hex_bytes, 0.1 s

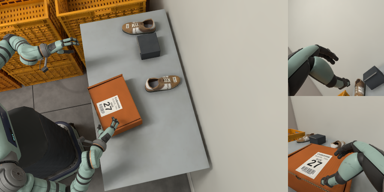R -182 1116 230, -22 67 71, 89 -17 43, 62, tips 13 2 104, 17 76 105, 4 77 105. L -336 1012 572, 74 61 27, -57 79 -22, 52, tips 13 -7 105, 17 -72 105, 3 -72 105. Base. Camera 1266, 0 95 31, 100 0 0

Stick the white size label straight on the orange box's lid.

7C78427178008008003AE8008008008008008008008008008008008008008008005AF800800800800800800800800800800800800
